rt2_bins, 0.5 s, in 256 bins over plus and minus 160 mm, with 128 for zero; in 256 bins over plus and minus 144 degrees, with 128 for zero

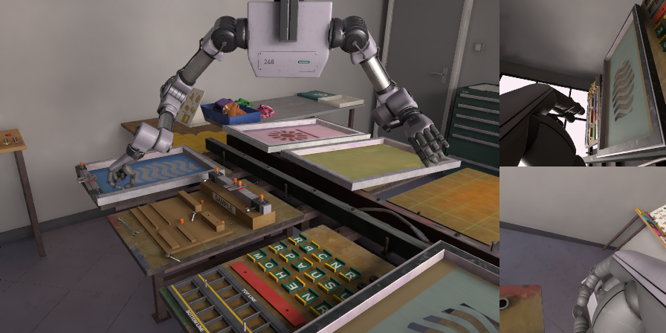R 271 -577 80, 1 4 -100, 2 -100 -4, 4, tips 15 32 108, 22 58 110, 5 44 64, -12 42 57, -28 40 52. L 427 413 282, 42 53 -74, -90 36 -26, 96, tips 15 12 123, 26 -105 124, 5 -106 125, -16 -106 122, -40 -102 103. Base. Camera 1503 6 668, -93 -9 -36, -10 100 0

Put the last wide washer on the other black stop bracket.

0 85 46 132 129 128 115 255 128 128 128 128 128 128 128 128 128 128 128 128 128 128 128 128 128 128 128 128 128 0 128 128 128 128 128 128 128 128 128 128 128 128 128 128 128 128 128 128
